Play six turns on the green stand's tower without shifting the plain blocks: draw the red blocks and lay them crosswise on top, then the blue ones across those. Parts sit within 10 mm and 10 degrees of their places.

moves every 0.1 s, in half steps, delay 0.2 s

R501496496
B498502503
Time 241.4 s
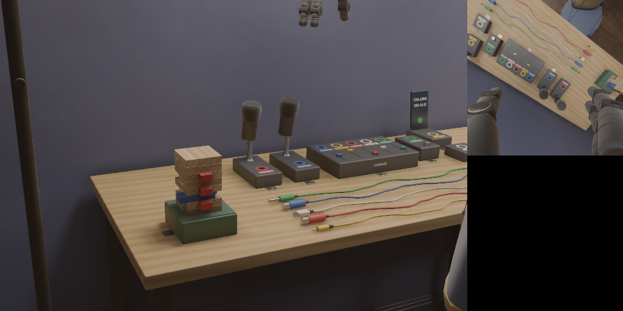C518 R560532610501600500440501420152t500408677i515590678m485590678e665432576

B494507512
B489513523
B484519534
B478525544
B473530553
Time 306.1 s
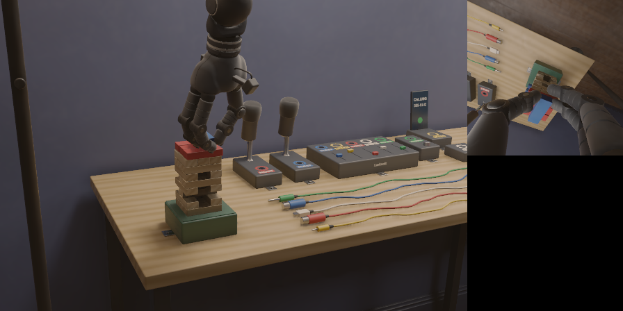C518 R493583515488596524426508434013t500481676i515513676m485521679e599449512

R502504498t500502500m500497499
Rt500499500i500501500m500501500
Rt500498499i500502500m500502500
Rt500497499i500504500m500503500
Rt500496500i500505501m500504500
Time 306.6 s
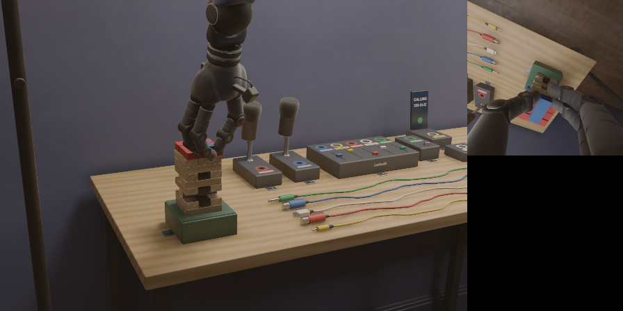C518 R492585515488596524426507433016t500480676i515514676m485523679e598450512

R502498498t500497500i500504500
Rt500497500i500505501m500501499
R503496496t500498500i500505501m500499499
R506494491i500505502
R511492484
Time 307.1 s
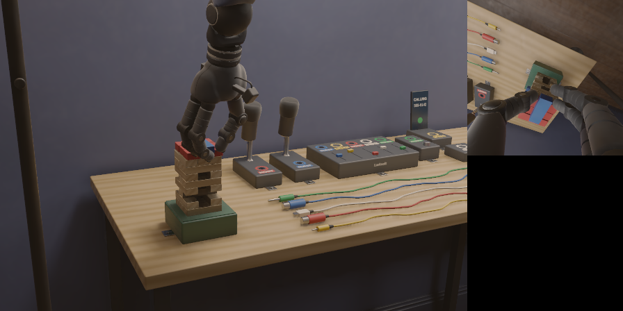C518 R492585515488596524426507433025t500475676i515520677m485525678e598450512

R519488477500502500500
R525486474502504500500i500502500e507490495
R531490485502508500500e511492498
R530496502502510500500i500501500
R521498510502506500500
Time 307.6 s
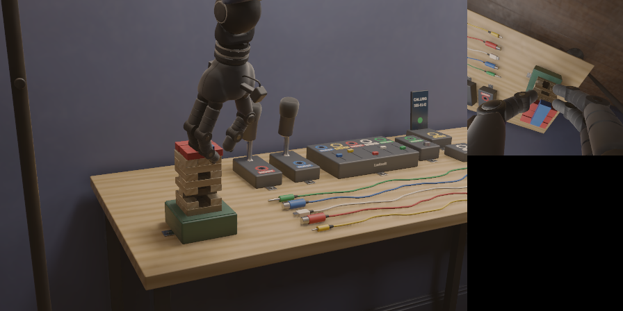C518 R499583511489596526423508437028t500475676i515524678m485525678e601447511

R510498512
R501496514
R495496515
R493496517
R494498519
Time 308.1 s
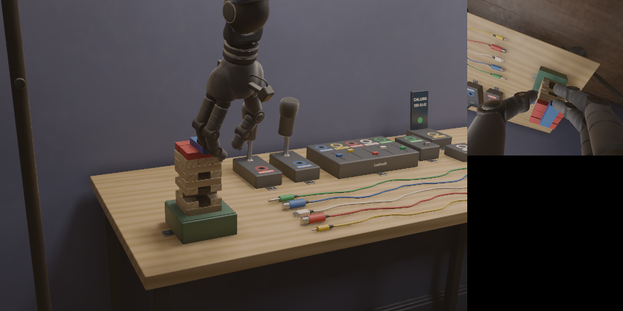C518 R499583515489596527422508438028t500475676i515525678m485525678e603448512

R495496517
R496496511
R499496506
hold
hold
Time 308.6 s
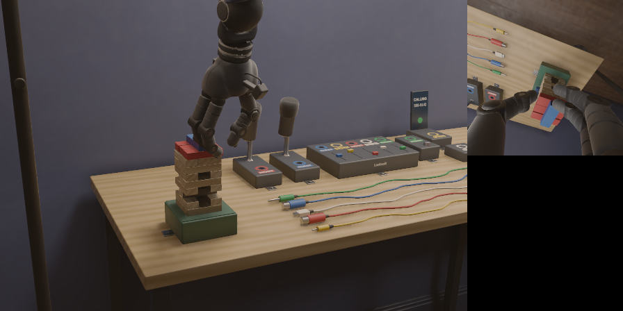C518 R498583519489596527422508438028t500475676i515525678m485525678e602449513

hold
R506494489500496500500
R511492484500488500500
R519490487500476500500
R523492494500466500500e543504512
R525498509498462500500e546508515
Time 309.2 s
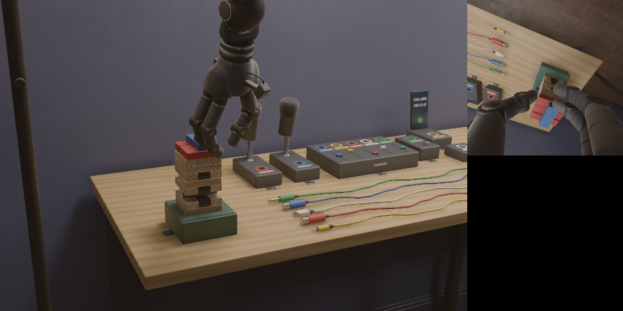C518 R499583517488596526426509433028t500475676i515525678m485525678e607448514

R525502519496462497500
R522504524498464498500
R520506524500464500500
R518506524500462500500
R516506525500462500500
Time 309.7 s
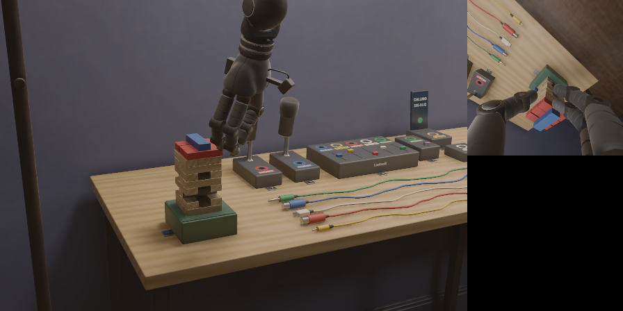C518 R505584521481596519455508411028t500475676i515525678m485525678e620450517

R511510527500464500500e519510510
R509512528500464500500
R505512527500462500500
R503512527500462500500
R499512526500464500500
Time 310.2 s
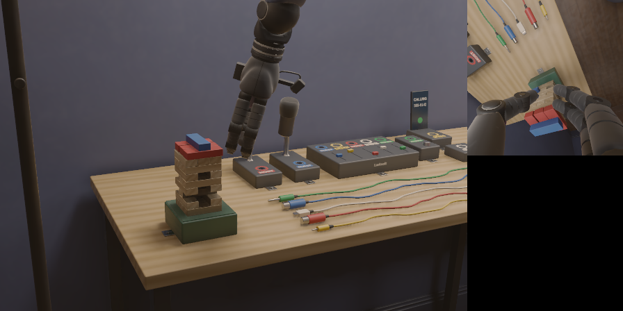C518 R508587529476597510489507401028t500475676i515525678m485525678e626452519

R497512526502464500500
R495514526502462502500
R493514525500462502500
R491514525500464500500
R490514522502464500500e469512504
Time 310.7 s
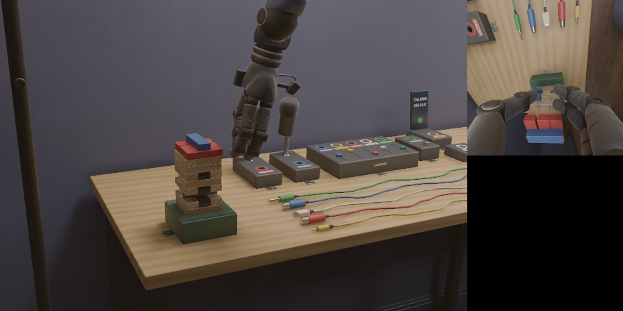C518 R506592537474597501526508404028t500475676i515525678m485525678e625455521

R486514522502462502500e467512504
R486512520500464502500
R489510516500472500500
R492506511500480500500
R495500503500490502500
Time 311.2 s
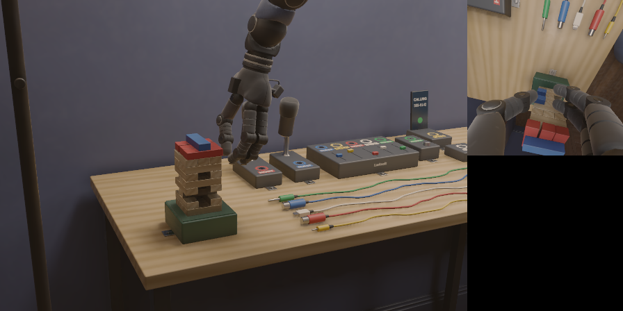C518 R502597543476597491559507420028t500475676i515525678m485525678e617457521

hold
R504496499502500500500
hold
hold
R499500496
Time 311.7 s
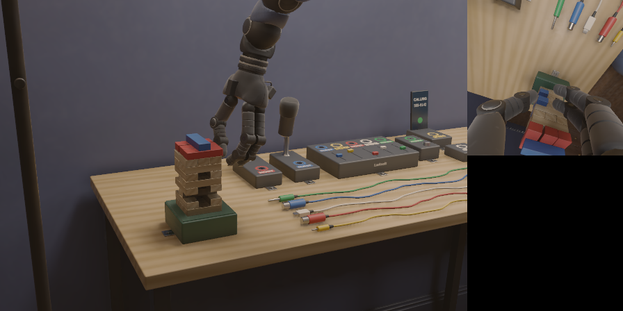C518 R501598544476597490563508423028t500475676i515525678m485525678e616457521

R495504495
R489512492
R486518489
R486516489
R488512490t500501500i500498500m500498500
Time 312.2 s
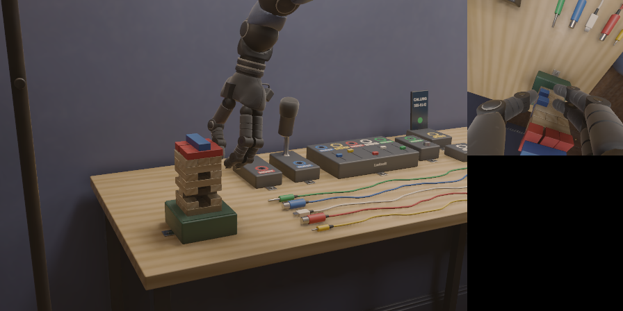C518 R499601543476597490563508422028t500475676i515525678m485525678e613460522

R491508492t500500501i500499500m500499500
R495504493t500501500i500498500m500498500
R499498496i500499500m500499500
R500496498t500501500m500499500
hold
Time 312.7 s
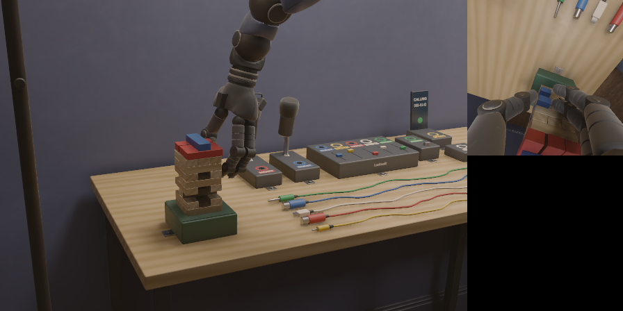C518 R496604541476597490563508422026t500475676i515523678m485524678e611462523

Rt500502500i500497500m500497500
Rt500505500i500496500m500496500
Ri500496500m500496500
Rt500501500i500496500m500499500
Rt500499500i500501500
hold
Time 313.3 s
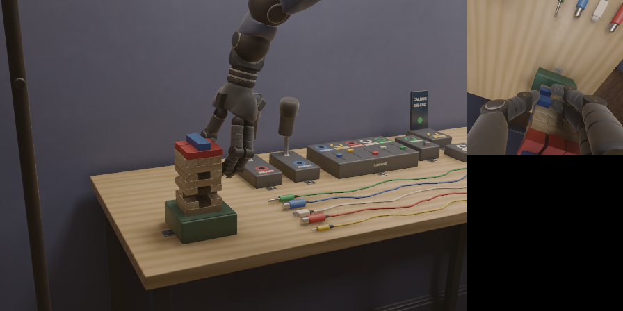C518 R496604541476597490563508422019t500479677i515519678m485521678e611462523

R503498496500496500500
R503500496502494500500t500502500i500499500m500498500
Ri500499500
hold
R502496498
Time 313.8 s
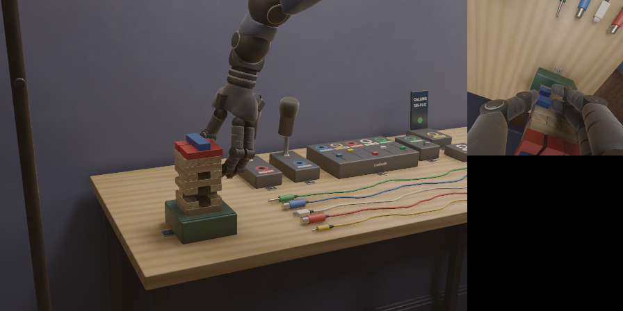C518 R496604541476597490565508424019t500478677i515519678m485521678e610462523

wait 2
R504496499
R508496501
R514496503
R518496503
R523496506
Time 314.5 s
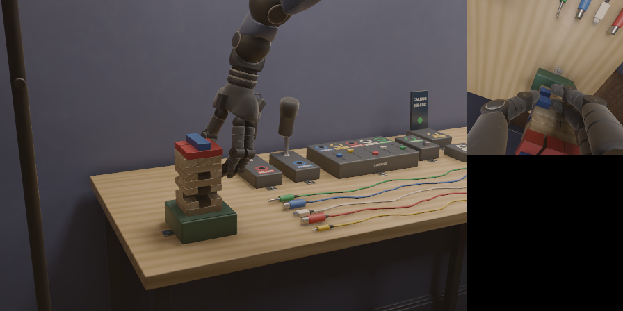C518 R497604542476597490565508424019t500478677i515519678m485521678e611461523

R529496509
R530496512
R530496512
R529496509
R527496507
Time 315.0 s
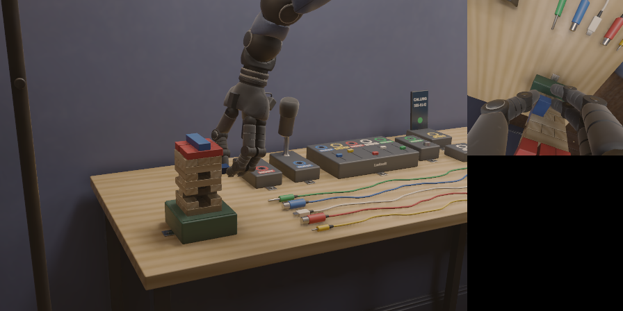C518 R504604545476597490565508424019t500478677i515519678m485521679e616460523

R523496506
R515496505
hold
hold
R502496498
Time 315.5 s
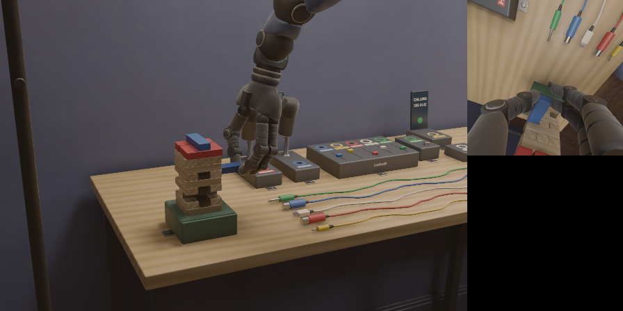C518 R509604547476597490565508424019t500478677i515519678m485521679e620458523

hold
Rt500502499i500499500m500497499
R502496498498496500500t500505498i500497499m500495498
R502498498496494499500t500509497i500494498m500492497
R500498498t500509497i500494498m500491497
R500498498498498500500t500509497i500495499
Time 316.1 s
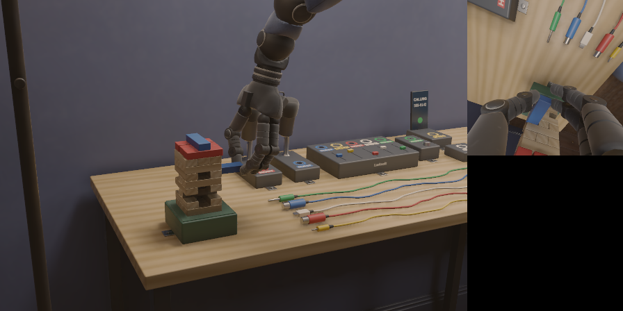C518 R509604547477597489566507425017t500479676i515518677m485520678e619459523

Rm500490497
R502496498500498500500i500498499
Rm500489496
hold
hold
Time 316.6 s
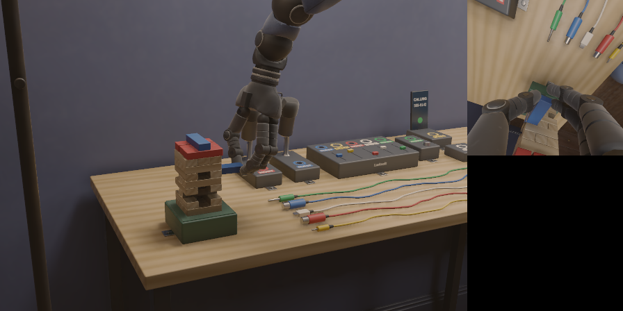C518 R509605547477597487568506427013t500481676i515512676m485521678e618459523

R506496501
R510496502
R514496503
R519494506
R531484508500504500500
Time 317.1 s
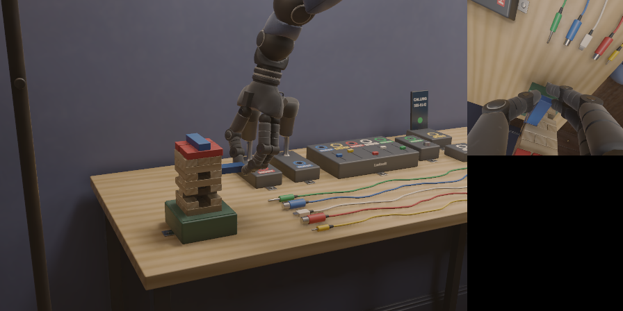C518 R511604548477597487568506427012t500481676i515511675m485521678e620459523

R538468505500508500500
R528440493500516502500
R515416483500526500500e537462476
R511402476500530500500e534456470
R507398475500532500500
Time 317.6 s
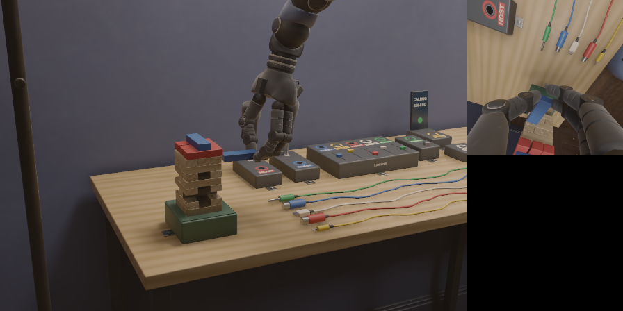C518 R517593547475596490558506418012t500481676i515511675m485521678e630451518

R505400474500532500500
R505406472498532500500
R501426464498534500500
R497450451500534500500
R495472442500534500500
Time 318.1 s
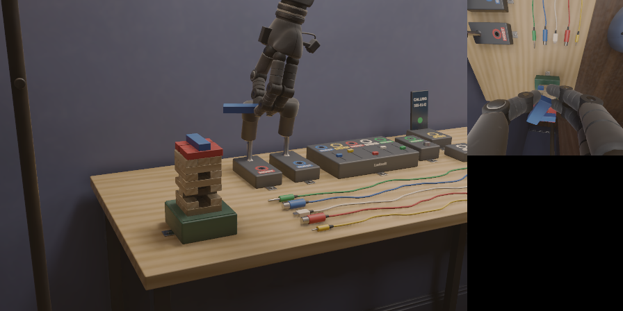C518 R518567539473596500525507404012t500481676i515511675m485521678e641440510

R493486438500536500500
R491494437500536500500e486496497
R487496437498536500500e485514515
R482496442498536502500e480534531
R477498451500536502500e465526524
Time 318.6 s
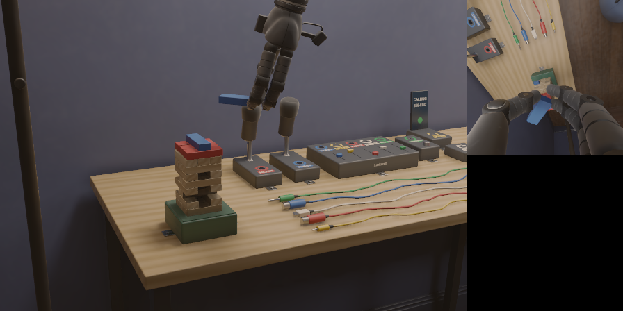C518 R515564524474596508494507400012t500481676i515511675m485521678e640438508

R469500458500536500500
R462498462500536500500
R456498472500536500500
R453498479500536500500
R448498486500536502500
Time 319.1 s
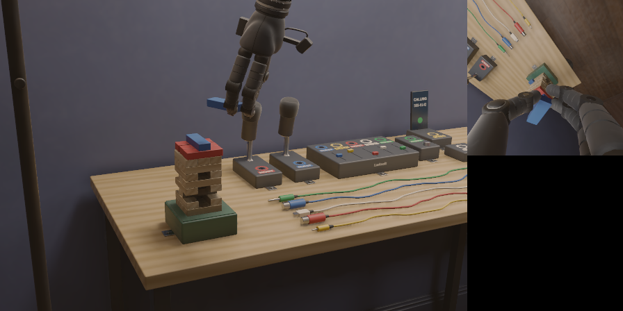C518 R505564513478596517460507409012t500481676i515511675m485521678e626440510

R445498490500536502500
R445498492500534500500
R447498490502532500500e417496474
R461498493502524502500
R476496496500516502500
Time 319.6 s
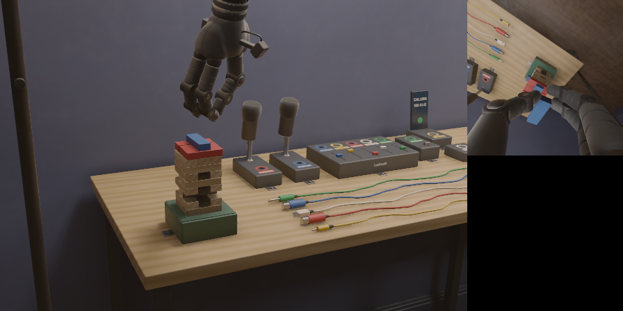C518 R488565511485596525430508429012t500481676i515511675m485521678e603438504

R492496499
hold
hold
R503496496502500500500
hold
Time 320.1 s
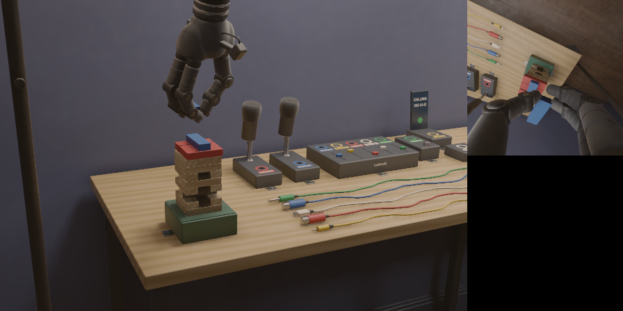C518 R486565511486596525427507433012t500481676i515511675m485521678e599438503

hold
hold
hold
hold
R502496498
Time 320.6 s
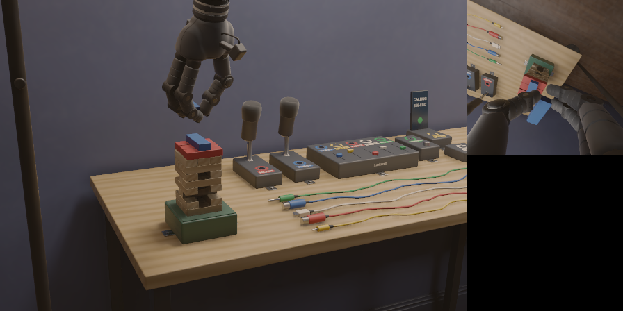C518 R486565511486596526426508433012t500481676i515511675m485521678e598438502

R504496501
hold
R502496498
hold
Rt500507498m500488496
R502500498
R502506498
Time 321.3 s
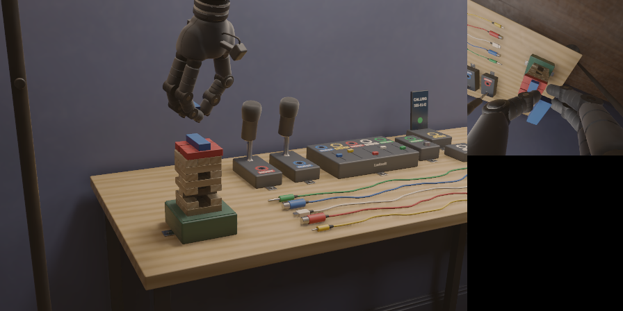C518 R486565511486596526426508433012t500481676i515511675m485521678e599438503

R502518500498500500500
R504530503
R504540503498500500500
R502542502498498500500
R502538500
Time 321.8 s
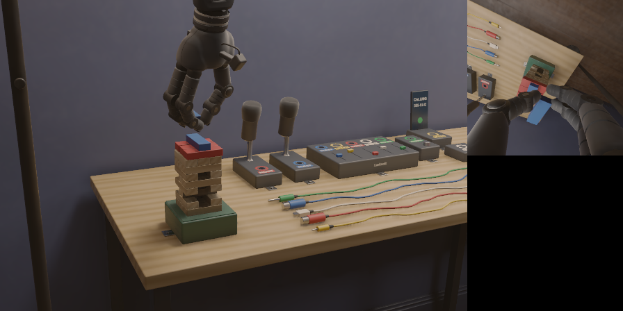C518 R486572512487596525426507433012t500481676i515511675m485521678e596442505

R502532500
R502528498
R502524498
R502520498e490516508
R502514498e491512506
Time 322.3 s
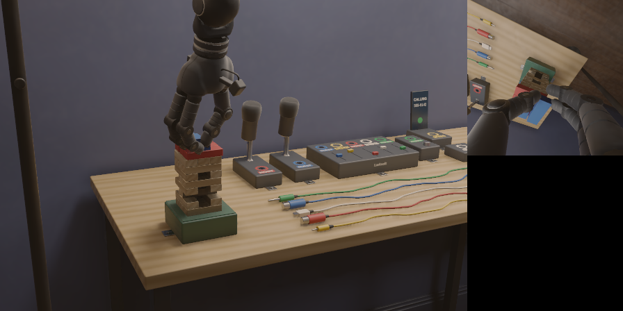C518 R486582512487596524427507432012t500481676i515511675m485521678e593447509

R502506498t500503499m500494498e493510507
Rt500500499m500499500e495508505
Rt500498500i500502500m500502500
Rt500498500i500503500m500503500
Rt500497500i500505500m500504500
